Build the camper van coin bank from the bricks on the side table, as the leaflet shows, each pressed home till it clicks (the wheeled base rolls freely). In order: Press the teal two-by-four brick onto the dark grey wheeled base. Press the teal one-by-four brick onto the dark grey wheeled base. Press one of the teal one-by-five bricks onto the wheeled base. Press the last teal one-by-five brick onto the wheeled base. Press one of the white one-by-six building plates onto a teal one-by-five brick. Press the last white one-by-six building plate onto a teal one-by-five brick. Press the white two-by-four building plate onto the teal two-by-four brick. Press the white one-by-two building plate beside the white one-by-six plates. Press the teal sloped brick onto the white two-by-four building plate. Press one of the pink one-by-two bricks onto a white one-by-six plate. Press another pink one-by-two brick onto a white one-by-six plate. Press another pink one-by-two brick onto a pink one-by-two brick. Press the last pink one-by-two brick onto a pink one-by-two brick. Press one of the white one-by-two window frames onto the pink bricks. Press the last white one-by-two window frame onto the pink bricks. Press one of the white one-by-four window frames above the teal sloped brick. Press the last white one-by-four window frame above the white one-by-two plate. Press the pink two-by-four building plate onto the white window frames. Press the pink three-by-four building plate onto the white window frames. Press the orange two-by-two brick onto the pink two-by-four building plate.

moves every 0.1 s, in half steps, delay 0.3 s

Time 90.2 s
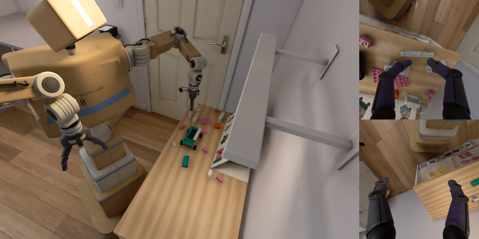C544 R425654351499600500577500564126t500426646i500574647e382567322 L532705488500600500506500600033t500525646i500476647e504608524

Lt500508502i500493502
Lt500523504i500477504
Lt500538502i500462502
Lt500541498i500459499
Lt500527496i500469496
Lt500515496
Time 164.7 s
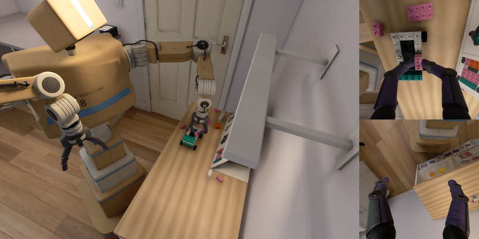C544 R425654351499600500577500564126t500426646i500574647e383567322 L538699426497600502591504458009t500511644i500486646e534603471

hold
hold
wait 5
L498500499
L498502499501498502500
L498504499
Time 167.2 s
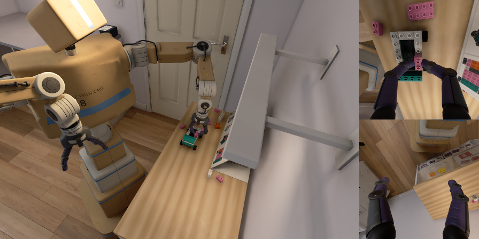C544 R425654351499600500577501564126t500426646i500574647e383567322 L537700426496600503591505459009t500511644i500486646e534603470

hold
hold
Lt500481491i500532482
Lt500493497i500512495
Lt500501500i500499500
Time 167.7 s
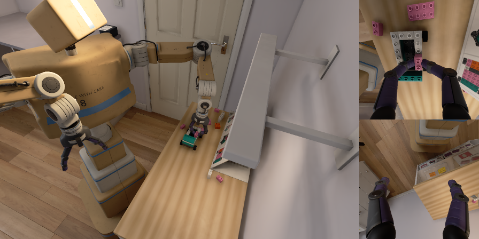C544 R425654351499600500577500564126t500426646i500574647e382567322 L537700426496600502591505459009t500511644i500486646e534603471

L498496501t500503500i500497500
Lt500505500i500495500
Lt500511501i500490500
hold
Li500494500
Lt500502501i500498500
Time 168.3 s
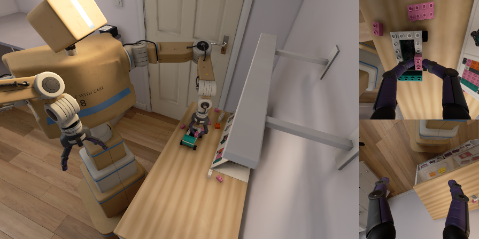C544 R425654351499600500577500564126t500426646i500574647e382567322 L537700426496600503591505459016t500515644i500483647e534603471

Lt500501501
L496494499
L496486499
L498472501
L502454506
L503444512500496500500e496472514
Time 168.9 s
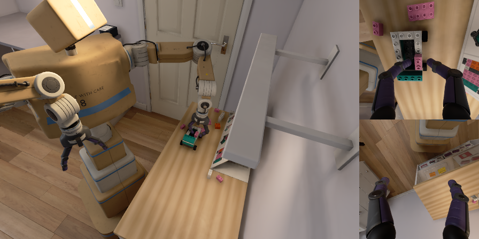C544 R425654351499600500577500564126t500426646i500574647e382567322 L537700426496600503591505459033t500525646i500475647e534603471

L512458528500488500500
L523478543502480499500
L528496554502470499500
L531504558501464498500
L528506556501462498500
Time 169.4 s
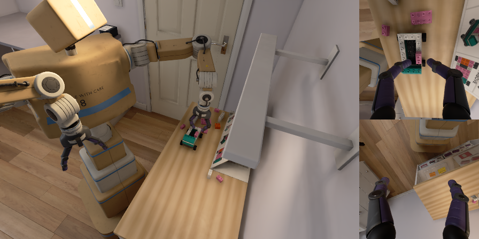C544 R425654351499600500577500564126t500426646i500574647e382567322 L539690429496600502593504463034t500525646i500475647e533599476

L528506556501460498500
L531506558501460498500
L531506558501462498500
L531506558499462498500
L528506556499462498500
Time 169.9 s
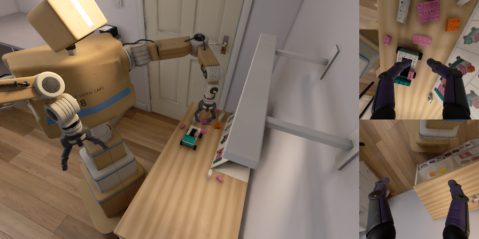C544 R425654351499600500577500564126t500426646i500574647e382567322 L547691443496600501600504494034t500525646i500475647e531602488

L528506556501460498500
L531506558501460498500
L530504556501462498500
L530504556501462498500
L530506556501462498500
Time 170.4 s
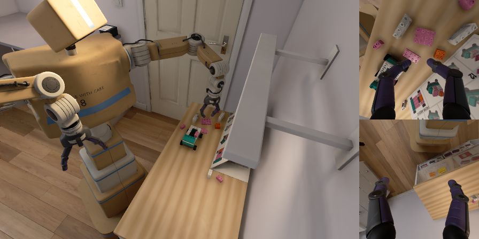C544 R425654351499600500577500564126t500426646i500574647e382567322 L556694459497600500595503530034t500525646i500475647e527605497

L529506558501460498500
L528506556501462498500
L531506558501460498500
L530506556501462498500
L531506558501462498500
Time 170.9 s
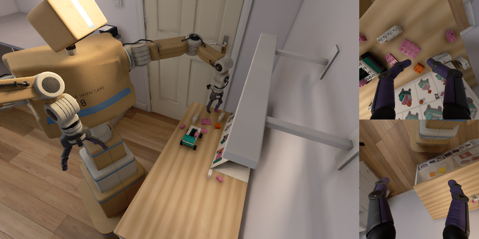C544 R425654351499600500577500564126t500426646i500574647e382567322 L565696474498600500579502561034t500525646i500475647e525607501

L528510556501464498500
L527512551501466498500
L519514538501474498500
L511512524501486498500
L503506512501494498500
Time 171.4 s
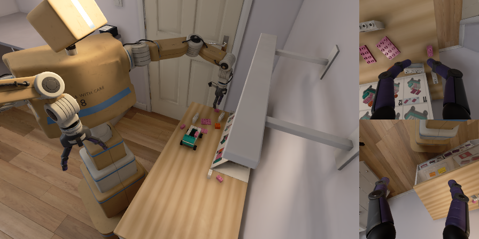C544 R425654351499600500577500564126t500426646i500574647e382567322 L574699489499600499553501585034t500525646i500475647e526608499

hold
hold
hold
hold
L496506501500498500500
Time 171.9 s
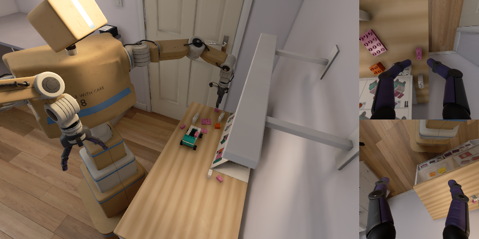C544 R425654351499600500577500564126t500426646i500574647e382567322 L577702495500600500541500591034t500525646i500475647e527610496

L494520502
L494536500
L494546500
L494538500
L496524501
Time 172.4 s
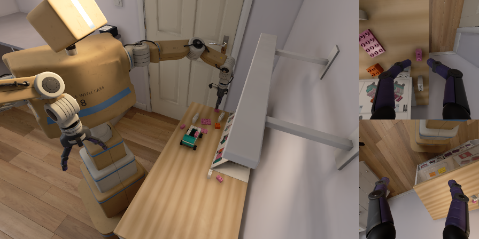C544 R425654351499600500577500564126t500426646i500574647e382567322 L577706495500600500541500591034t500525646i500475647e528611496

L498510501499498498500
hold
hold
hold
hold
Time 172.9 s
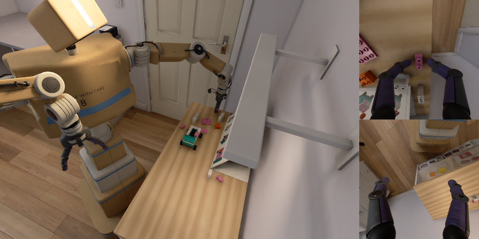C544 R425654351499600500577500564126t500426646i500574647e382567322 L577714495500600500540500592034t500525646i500475647e528615493

Lt500495500i500505500
hold
Lt500495500i500505500
Lt500495500i500505500
Lt500495500i500505500
Lt500495500i500505500
Lt500495500i500505500
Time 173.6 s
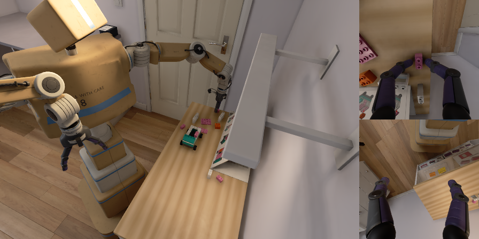C544 R425654351499600500577500564126t500426646i500574647e382567322 L577714495500600500540500592025t500520646i500479647e528615493

Lt500495500i500505500
L496494499t500499500i500501500
L496484499t500491496i500514494
L496470499500502500500t500483491i500526486
L490450494500508500500t500477487i500534480
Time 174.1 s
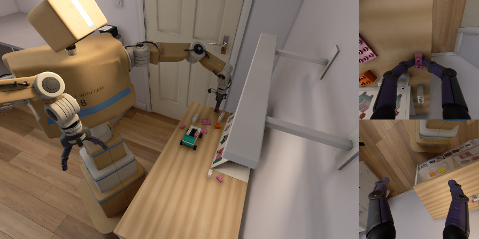C544 R425654351499600500577500564126t500426646i500574647e382567322 L577714495500600500540500592013t500514647i500485647e528615493

L484434488500516500500t500478488i500532481
L474436474500526500500i500533482
L466446460501534502500t500479489
L457460450501540502500
L453474445501540502500
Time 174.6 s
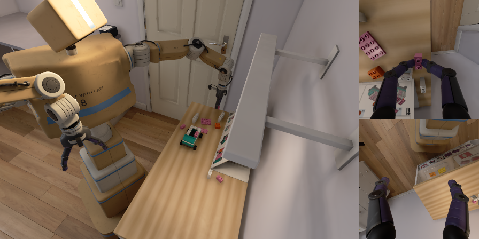C544 R425654351499600500577501564126t500426646i500574647e382567322 L576705494501600500545500589009t500512645i500486646e526610498

L451484443501540502500
L448488440498540501500
L448488440498540501500
L448488442499538502500
L450488439499540502500
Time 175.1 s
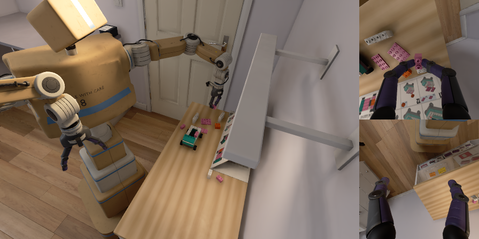C544 R425654351499600500577501564126t500426646i500574647e382567322 L566696481500600501572499569009t500512645i500486646e522609505

L450488441501540502500
L450488441501538502500
L450488439498538501500
L450488439498540501500
L450488441499540502500
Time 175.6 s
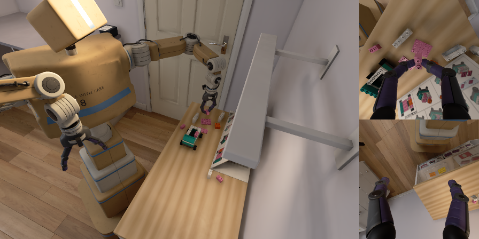C544 R425654351499600500577501564126t500426646i500574647e382567322 L553694465500600500592500539009t500512645i500486646e523608505

L451488443499538502500
L450488441500540500500
L451488443500538500500e520484453
L450490441499538502500e521480448
L452492441499538502500e518478439
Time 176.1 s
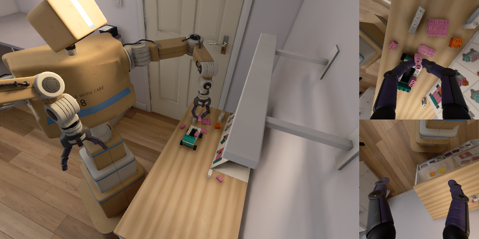C544 R425654351499600500577501564126t500426646i500574647e382567322 L541691449500600500600500503009t500512645i500486646e527607497

L454496447500538500500e519482441
L464502462500532500500
L477508477498522501500
L489508491498510501500
L495500497500504500500
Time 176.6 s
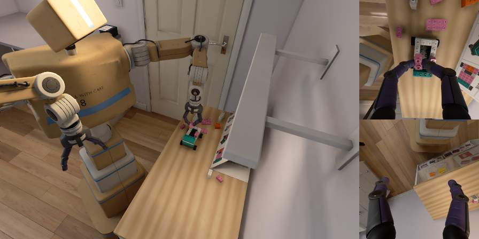C544 R425654351499600500577501564126t500426646i500574647e383567322 L529690434500600500595500468009t500512645i500486646e532602483

hold
hold
hold
hold
hold
